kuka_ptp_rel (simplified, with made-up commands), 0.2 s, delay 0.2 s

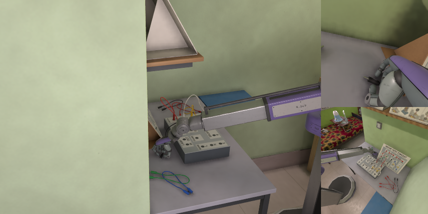R joints 42 74 282 -11 -40 29, 671 -568 797, 7 8 -99, 46 -89 -4, 9, tips 17 28 104, 18 68 105, 6 36 87, -9 31 78, -18 32 70. Torso joints 714. Base. Camera 1617 687 1928, -53 -71 -47, -80 60 0

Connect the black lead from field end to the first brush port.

PTP_REL {A1 0.08, A2 -0.04, A3 -0.5, A4 0.48, A5 0.26, A6 -0.84}
GRIP(7.6)
SET_thumb({thumb_x 0.0, thumb_y 0.9, thumb_z 0.0})
SET_index({index_x -0.7, index_y -1.3, index_z 0.2})
